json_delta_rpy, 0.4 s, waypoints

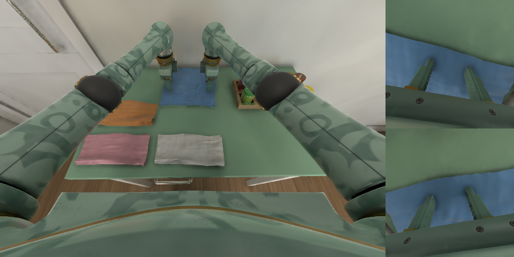R 642 -77 833, 0 0 -100, -100 1 0, 55. L 645 109 833, 0 0 -100, 100 1 0, 56. Base. Head 0 62. Camera 159 0 1284, 47 0 -88, 0 -100 0

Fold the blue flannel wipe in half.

{"right": {"position": {"x": 0.4, "y": 0.1, "z": -2.6}, "rotation": {"roll": -0.5, "pitch": 0.1, "yaw": 0.0}, "grip": 0.53}, "left": {"position": {"x": 0.5, "y": 0.0, "z": -3.7}, "rotation": {"roll": 0.0, "pitch": 0.0, "yaw": 0.1}}, "base": {"forward": 0.0, "left": 0.1, "turn_left": 0.0}}
